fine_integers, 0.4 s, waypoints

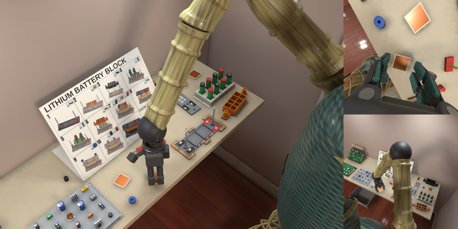R 584 79 896, 0 0 -100, 53 -85 0, 61. Camera 238 683 1964, 28 -60 -75, -91 -42 0
58409,7929,89580,30195,8625,-64,6051

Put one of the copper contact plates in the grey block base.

58408,7924,87380,30193,8620,-73,6052
